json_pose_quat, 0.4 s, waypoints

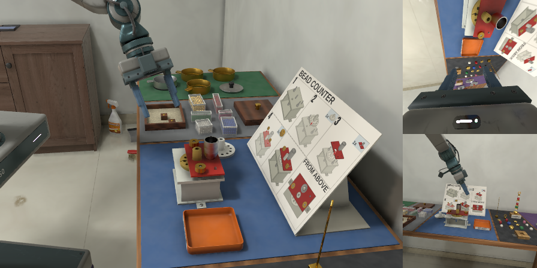R 627 -86 275, 41 -35 -84, 85 49 21, 62. Camera 799 -837 636, -9 87 -49, 99 12 2
{"arm": {"position": [0.627, -0.086, 0.275], "rotation": [0.276, 0.505, 0.817, -0.041], "gripper": 0.062}}

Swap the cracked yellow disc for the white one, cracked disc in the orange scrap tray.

{"arm": {"position": [0.659, -0.076, 0.234], "rotation": [0.171, 0.799, 0.575, 0.043], "gripper": 0.054}}
